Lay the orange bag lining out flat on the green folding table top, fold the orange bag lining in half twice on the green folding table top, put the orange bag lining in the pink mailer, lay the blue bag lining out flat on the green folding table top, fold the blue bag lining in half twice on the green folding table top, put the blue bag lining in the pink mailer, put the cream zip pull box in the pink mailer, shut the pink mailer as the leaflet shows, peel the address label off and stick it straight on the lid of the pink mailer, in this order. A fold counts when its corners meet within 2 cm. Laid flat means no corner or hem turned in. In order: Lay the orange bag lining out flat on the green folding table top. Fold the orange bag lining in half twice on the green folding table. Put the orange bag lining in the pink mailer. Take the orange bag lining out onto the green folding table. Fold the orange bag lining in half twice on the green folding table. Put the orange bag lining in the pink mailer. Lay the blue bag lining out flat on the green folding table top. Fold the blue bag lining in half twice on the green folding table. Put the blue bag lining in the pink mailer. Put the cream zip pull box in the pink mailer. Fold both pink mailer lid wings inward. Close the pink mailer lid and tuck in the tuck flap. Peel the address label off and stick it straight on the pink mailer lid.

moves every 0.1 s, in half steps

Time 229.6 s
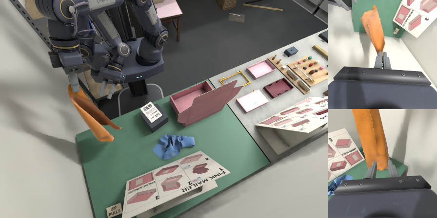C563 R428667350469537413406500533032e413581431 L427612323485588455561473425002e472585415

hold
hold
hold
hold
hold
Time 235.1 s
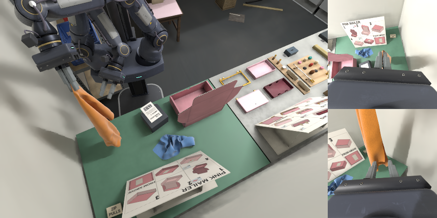C563 R428667350469537413406500533032e413581431 L427612323529574439405517475002e460587417

hold
hold
hold
hold
hold
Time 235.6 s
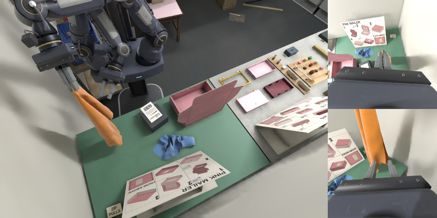C563 R428667350469537413406500533032e413581431 L427612323529574439405517475002e460587417

hold
hold
hold
hold
hold
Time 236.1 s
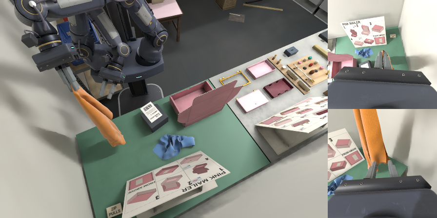C563 R428667350469537413406500533032e413581431 L427612323529574439405517475002e460587417

hold
hold
hold
hold
hold
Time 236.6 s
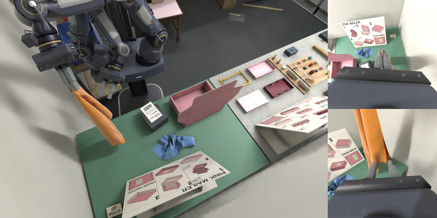C563 R428667350469537413406500533032e413581431 L427612323529574439405517475002e460587417

hold
hold
hold
hold
hold
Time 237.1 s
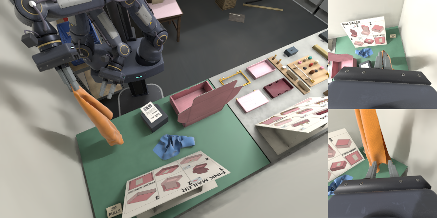C563 R428667350469537413406500533032e413581431 L427612323529574439405517475002e460587417

hold
hold
hold
hold
hold
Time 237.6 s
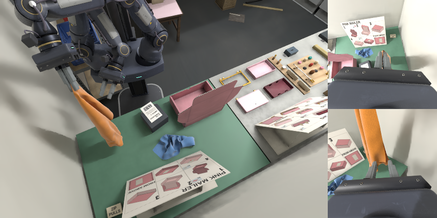C563 R428667350469537413406500533032e413581431 L427612323529574439405517475002e460587417

hold
hold
hold
hold
L500498496500516500500
L499498492500530500500
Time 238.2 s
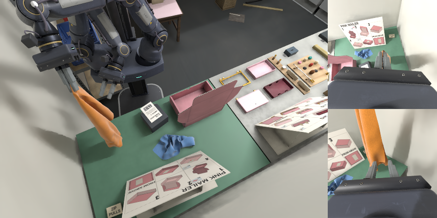C563 R427667350469537413406500533032e413581431 L427612322525574437403517482002e461587417

L501496490500538500500
L499498490500538500500
R500500500498498500500 L497498490500538500500
R500502496498496500497 L497498490500538500500
R501504492498496500500 L497498490500540500500
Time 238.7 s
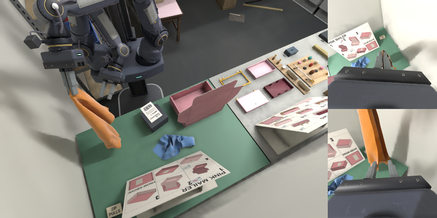C563 R428667349471537412405500532032e413581431 L427612319503574433403518515002e472583418

R503504488498494500500 L497498490500540500500
R504504481496492500500 L497498488500538500500
R504506480496490500500 L495498490500538502500
R504508478496488502500 L495498488500538500500
R503510474496486502500 L497498488500538500500
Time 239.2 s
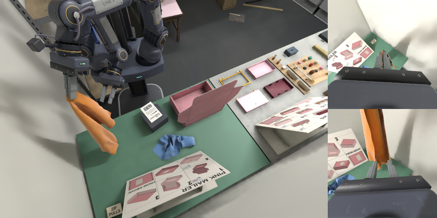C563 R429669343478534409403500524029e417582429 L426612315480574436414518547002e482584416

R503510472494486501500 L495498490500538500500
R503510474494486501503 L497498490500536500500
R503506486 L498500496500524500500
hold
R500498502500500500497
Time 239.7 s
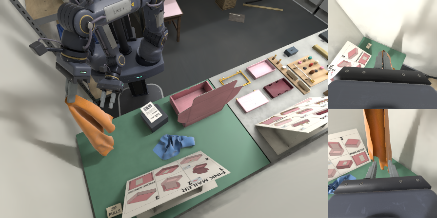C563 R429671338484531406401500516032e420584425 L425612314467574442425517564002e487586412

hold
hold
hold
hold
hold
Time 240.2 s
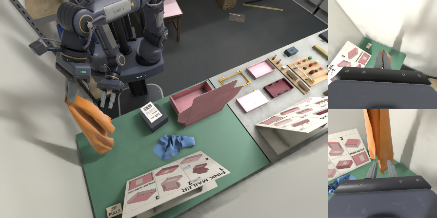C563 R430671338484531406401500516029e420584425 L425612314467574442425517564002e487585412

hold
hold
hold
R498500504500500500503
hold
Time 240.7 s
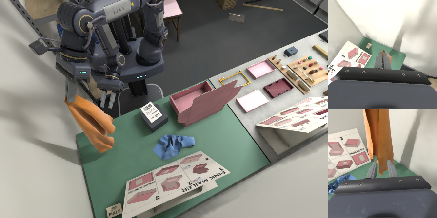C563 R429671338484531406401500516029e420584425 L425612314467574442425517564002e487585412

R500498502
hold
R500498502500500500497
hold
hold
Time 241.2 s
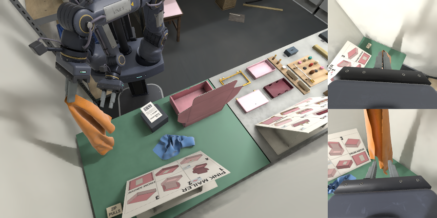C563 R430671338484531406401500516030e420584425 L425612314467574442425517564002e487585412

hold
hold
hold
hold
hold
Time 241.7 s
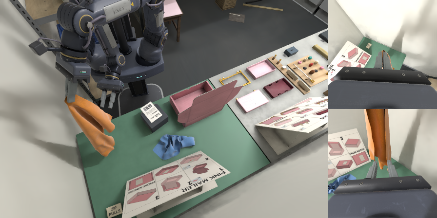C563 R430671338484531406401500516029e420584425 L425612314467574442425517564002e487585412

R498498502500500500503
hold
hold
R500500502
R500500502498500500497
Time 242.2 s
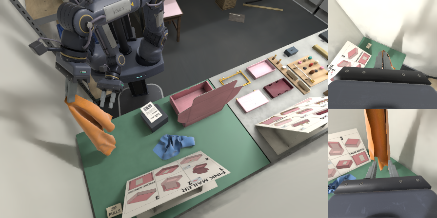C563 R429671338484531406401500516032e420584425 L425612314467574442425517564002e487585412

hold
hold
hold
R515500490514492497500
R532502481524484496500
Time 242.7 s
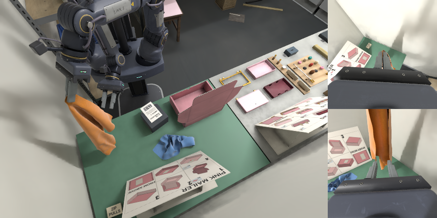C563 R432672337488536408401500513029e419583424 L425612314467574441425517564002e487586412

R529502473522484498500
R521504472516488498503
R509504471 L500498502
R501504472
R499506472
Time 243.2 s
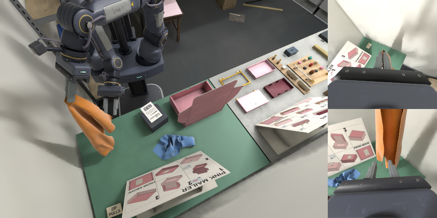C563 R435673329494545411400500506032e413582419 L425612313467574442425517564002e487586412

R499506472500500500497
R499506472
R497506472
R498504484
hold
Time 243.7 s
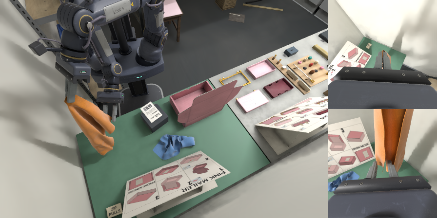C563 R435675323495545411400500506029e416584414 L425612313467574442425517564002e487586412

R498498502
R498498502500500500497
hold
R500498502500500500497
hold
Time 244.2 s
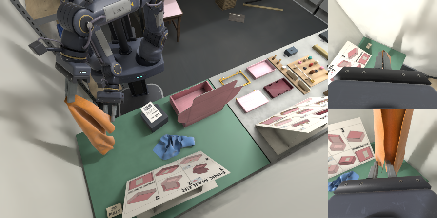C563 R435675323495545411400500506023e416584414 L425612314467574442425517564002e487586412

R500498502500500500497
hold
R500498502500500500497
hold
R500498502500500500497
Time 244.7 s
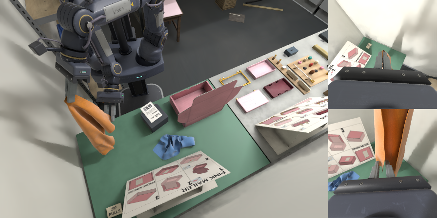C563 R435675323495545411400500506014e416584414 L425612313467574442425517564002e487586412

hold
R498498502500500500497
hold
R498500502500500500497
R500500502
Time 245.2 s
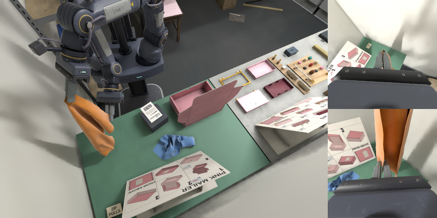C563 R435675323495545411400500506007e416584414 L425612314467574442425517564002e487586412

R500498502500500500497
hold
hold
hold
hold
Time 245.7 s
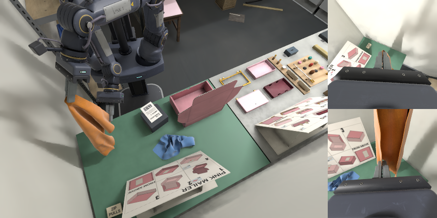C563 R435675323495546411400500506002e416584414 L425612314467574442425517564002e487586412

hold
hold
hold
hold
R491496507506484501500 L505498508507484509500
R481494512512470503500 L509498511514468517500
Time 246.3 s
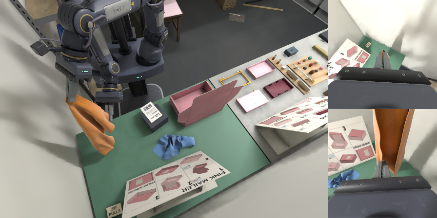C563 R434674323500548412400499499002e413583414 L426612314468575442420512559002e487585412

R472492517517462504500 L508498515516460520500
R470492519519460504500 L510498515516458522500
R472492519519460504500 L513498513518458522500
R474492517519460504500 L515498513518458522500
R472490517519460506500 L514500515519458524500
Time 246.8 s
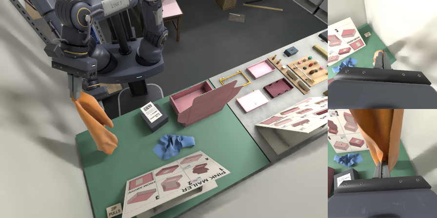C563 R427672327527562426407498464002e384578414 L429612317475578443404487525002e485584415

R471488515517462506500 L514500519518458522500
R473488515517464508500 L516502519518460522500
R471486509517464510500 L516502520519458524500
R473484507515464513500 L518504520519458526500
R470482503513468513500 L518504522519460526500
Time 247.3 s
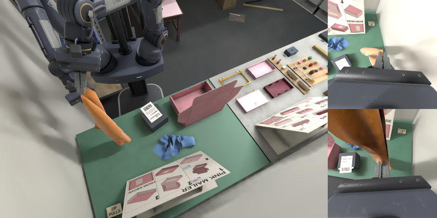C563 R419669329542574447424497436002e370579418 L433613321477582448407465485002e485583418

R470482503514468515500 L520506524521460526500
R470480501514468517500 L519506526521460526500
R470480499512470517500 L521506526519460526500
R472482499512470515500 L521508526519462526500
R470482499512470515500 L519508526519462526500
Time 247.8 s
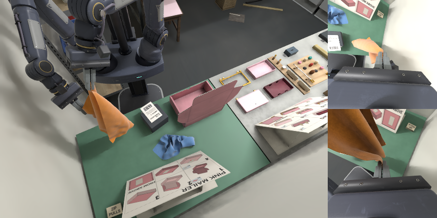C563 R411665329542585468445496417002e370579416 L438615327475585454430452448002e488581422

R470480499512470517500 L520508524521460526500
R470478499512470517500 L517508526520462524500
R470476499512468519500 L519508528521460526500
R472474501510470521500 L517512530523462526500
R472468501509468525500e534502479 L518516534525462526500
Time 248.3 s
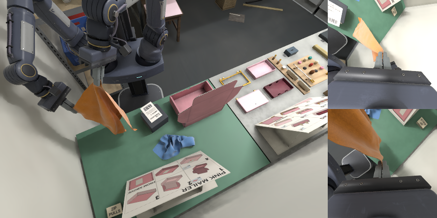C563 R403659328533594487470498405002e375579410 L442618334470587461465452420002e492580427

R474464503507468529500 L516520539525464526500
R478460502505468534500 L516524541527464525500
R478458504504468536500 L516526543527464525500
R478456502504466536500 L514528543529466525500
R478456502504468536500 L514526543528466523500
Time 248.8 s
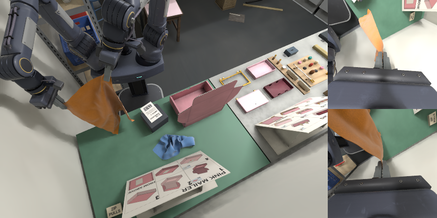C563 R396648328506600498500498400002e383580407 L446625344461587471503470405002e498579433

R476456504504468536500 L512526543528466523500
R473458511505468534500 L507528550529468525500
R470460519507472531500 L500530556529470525500
R465472532509478525500 L490528563528476521500
R464482544510484517500 L478526566526484518500
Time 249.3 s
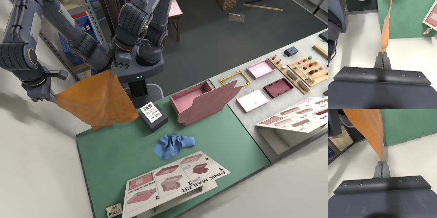C563 R389639332479598501524506403002e386579408 L446633357449584481532498405002e504579441

R461492554511492511500 L471524569521490514500
R462496558511496509500 L467524570521494512500
R465500556511496507500 L468520565519496510500
R471500547511496505500e474498525 L472518557517498510500
R481500530 L483510536
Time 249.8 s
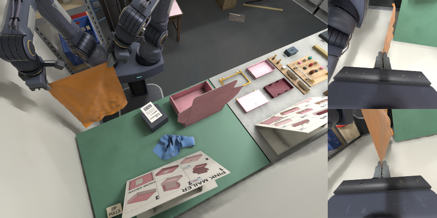C563 R380639345473596509527517405002e377578415 L438639373441581493535517408002e507580447

R495498513502500502500
hold
R500498502 L500500502
L500500504500498500500
hold
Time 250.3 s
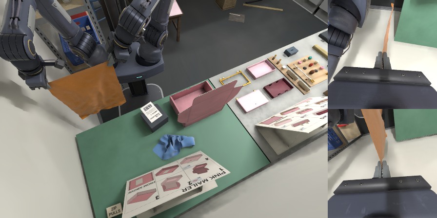C563 R380638346472596510527517405002e376578416 L438639374441580493536518408002e507580447

hold
hold
hold
hold
hold
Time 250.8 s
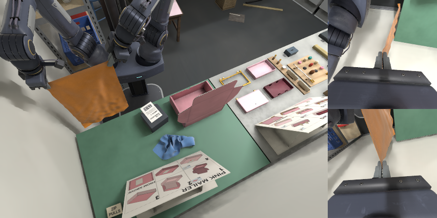C563 R380638346472596510527517405002e376578416 L438639374441580493536518408002e507580447

hold
hold
hold
hold
hold
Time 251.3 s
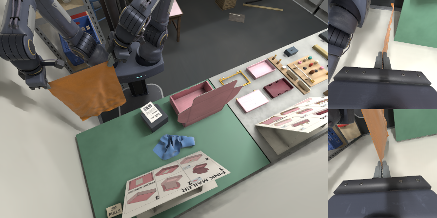C563 R380638346472596509527517405002e376578416 L438639374441580493536518408002e507580447

hold
hold
hold
hold
hold
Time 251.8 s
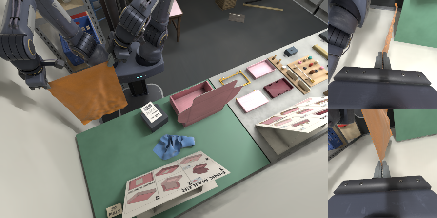C563 R380638346472596509527517405002e376578416 L438639374441580493536518408002e507580447

hold
hold
hold
hold
hold
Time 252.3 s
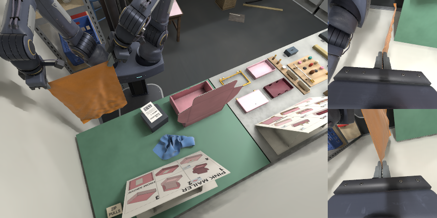C563 R380638346472596509527517405002e376578416 L438639374441580493536518408002e507580447

R498528504 L498528504
R497560508498498500500 L497560506
R495590511 L497590510498500498500
R495602511498498498500 L497602512496500498500
R497608512498498498500 L495608513
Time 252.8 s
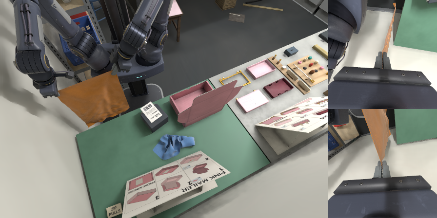C563 R379658347472596508528516405002e376578415 L437658375441581492536516408002e506579444

R497608510496496498500e522500484 L497610510496500498500
R499610506494496499500 L499612506496498498500
R500612502492496499500 L502614500494496497500
R505608491490496497500 L505610489490494497500
R512606479485494495500 L510608479485494495500
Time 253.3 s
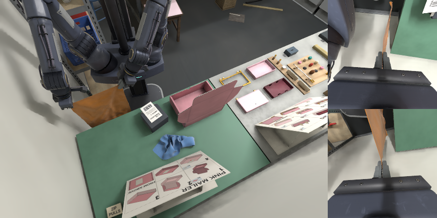C563 R379687347474596501532510406002e385580407 L437687375443581485538510408002e500581429

R519602466483492496500 L519604466485492493500
R525588453481492496500e558530432 L526592455485490491500
R532568439481492494500e550534437 L532570441483492492500
R539542426483492494500 L537544428483496494500
R542520417485492493500 L540522418485498493500
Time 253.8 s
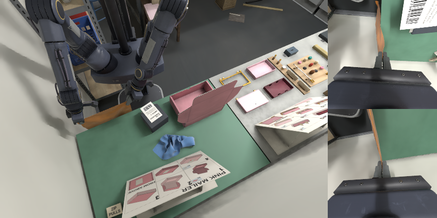C563 R387706331478597486538495408002e398587390 L445706360450582472544496410002e507592406

R542508415485492493500 L542510415487498493500
R542502413485494493500 L544502413487500493500
R542500413487494495500 L544502413487500495500
R542498417489494495500 L540498418489500495500
R540494420489496495500 L540494422489498495500
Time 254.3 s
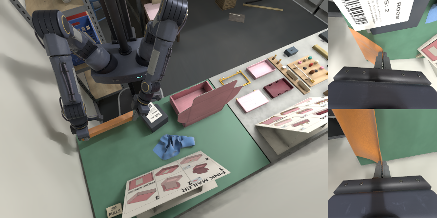C563 R398707309483595475542484411002e401594380 L456707337454581464543485411002e506596400

R538488422492498497500e519530468 L538488422492498497500
R537486426494498497500e519532470 L539486426494500497500
R537484426494498497500 L537484428
R535482428494500497500 L535482428496500498500
R537480426494500499500 L537482426494500499500
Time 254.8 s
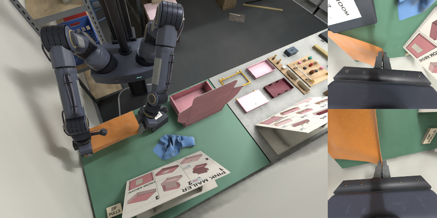C563 R407703289486594470543479412002e405603372 L465703317456580460543480412002e503599395

R535482428496500498500 L535482428494500497500
R533482432496500498500 L533482432
R528484441496500498500 L528484441496498498500
R519490464 L519490464
hold
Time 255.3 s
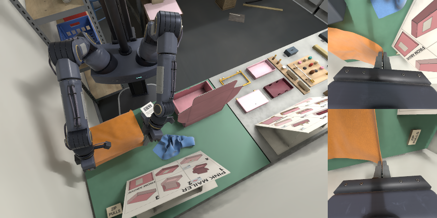C563 R414700275487594468542476413002e408613365 L472701303457579457543477413002e501604390

hold
R498498504498500498500
R498498502
L500498502
hold
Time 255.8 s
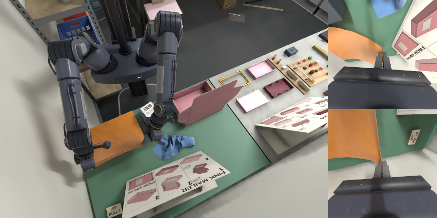C563 R414700275487594468542476413002e407612365 L472700303457579457543476413002e502604390

hold
hold
hold
hold
R500498502
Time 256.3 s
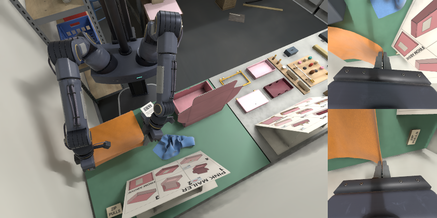C563 R414700275487594468542475413002e407612365 L472700303457579457543476413002e502604390

hold
hold
hold
hold
hold
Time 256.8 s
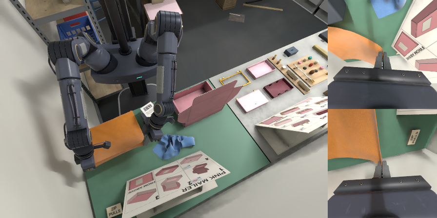C563 R414700275487594468542475413002e407612365 L472700303457579457543476413002e502604390

hold
hold
hold
hold
R503500494 L503500494
R509500485 L509500485
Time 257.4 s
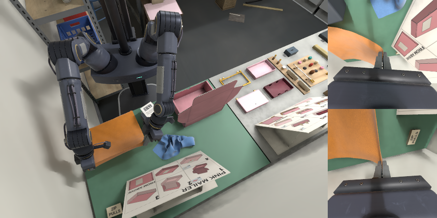C563 R414700275487594467542475413002e407613364 L473700303457579457543476413002e502604389

R510502479 L512502479
R510502481 L510502481
hold
L502498498
hold
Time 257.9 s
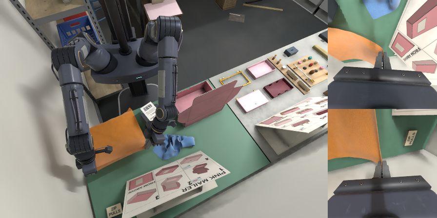C563 R416700271487594468542476413002e408617362 L475701299457579457543476413002e501607387

hold
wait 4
R503498494 L504498496
R503496492 L503496494
R493490513498500500500 L493490513498500498500
R480482544496500498500 L480482542494500497500
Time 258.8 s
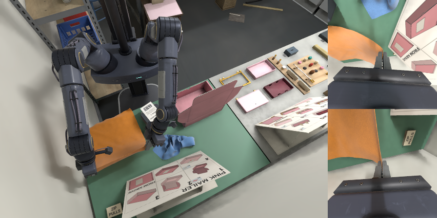C563 R416700270487594467542475413002e408617362 L475701298457579457543476413002e501607387

R469474567492500497500 L469476567492500497500
R462474578491500495500e482422558 L464474578492500497500
R460480582489500495500e480428562 L460480582491500495500
R462488580489500495500 L462486580489500495500
R460496582487500495500 L460496582487502493500
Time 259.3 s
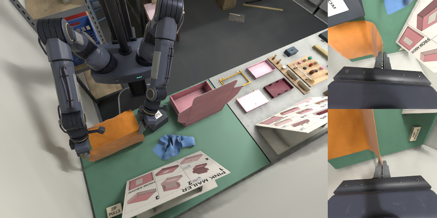C563 R407695289491591459541466415002e403597377 L465695317460577450542467416002e504595401

R462502580487500493500 L462502580487500493500
R462512582485500491500 L462514580485500491500
R462518580483500492500 L464520580483500492500
R463526576483500492500 L465526576483502492500
R465532572483500492500 L465530572481500492500
